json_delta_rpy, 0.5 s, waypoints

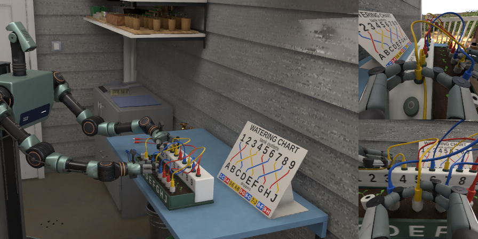R 803 -56 105, 74 67 0, 67 -74 9, 6, tips 0 -13 129, 12 9 131, -12 11 131. L 822 80 139, 81 -56 -21, -58 -81 -9, 6, tips 0 13 129, 12 -9 130, -12 -11 131. Base. Camera 1476 -1728 842, -32 91 -28, 94 34 2

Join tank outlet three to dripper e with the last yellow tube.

{"right": {"position": {"x": -39.2, "y": -37.7, "z": 10.6}, "rotation": {"roll": 0.1, "pitch": 0.1, "yaw": 0.1}, "grip": 0.19, "thumb": {"thumb_x": 0.0, "thumb_y": -7.5, "thumb_z": 0.3}, "index": {"index_x": 0.0, "index_y": 10.0, "index_z": -0.4}, "middle": {"middle_x": 0.0, "middle_y": 9.8, "middle_z": -0.8}}, "left": {"position": {"x": -32.2, "y": 22.8, "z": 30.4}, "grip": 0.23, "thumb": {"thumb_x": 0.0, "thumb_y": 10.1, "thumb_z": 0.9}, "index": {"index_x": 0.0, "index_y": -13.3, "index_z": 0.8}, "middle": {"middle_x": 0.0, "middle_y": -11.9, "middle_z": 0.1}}, "base": {"forward": 0.1, "left": 0.2, "turn_left": 0.0}}
